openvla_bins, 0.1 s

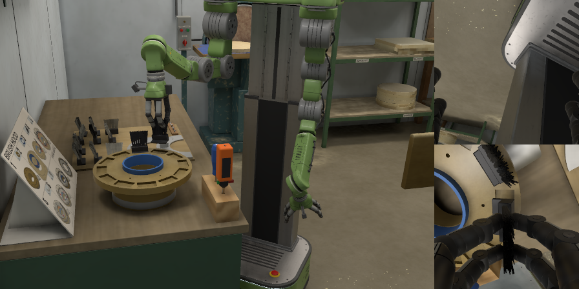R -199 -71 1599, 4 96 27, 28 -27 92, 1, tips 19 -8 146, 18 9 146, -18 9 146, -18 -9 145. L 369 302 2009, 22 61 76, -97 18 14, 126, tips 18 74 147, 18 -74 147, -18 -74 147, -18 74 147. Base. Camera 1577, 2 -93 -37

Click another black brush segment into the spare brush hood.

128 134 130 128 128 128 0 128 128 128 128 128 128 128 128 128 128 128 128 128 128 128 128 128 128 255 128 128 128 128 128 128 128 128 128 128 128 128 128 128 128
